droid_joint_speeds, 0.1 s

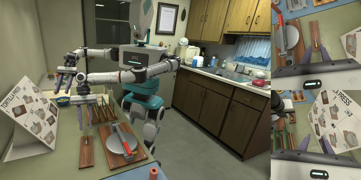R joints 79 81 -78 119 -101 48 16, 525 -293 1029, 62 32 -72, 45 -89 -1, 49. L joints 83 -14 -92 44 -124 94 107, 598 -4 926, 33 38 -87, 74 -67 -1, 35. Torso joints 393. Base. Camera 1017 520 1398, -80 -46 -37, -52 85 5

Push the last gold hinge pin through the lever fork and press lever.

[-0.26, 0.11, -0.13, 0.29, -1.11, 0.05, 1.35, 0.61, 0.00, 0.01, 0.00, 0.01, 0.00, 0.00, 0.00, 0.72, 0.000, 0.000, 0.000, 0.00]
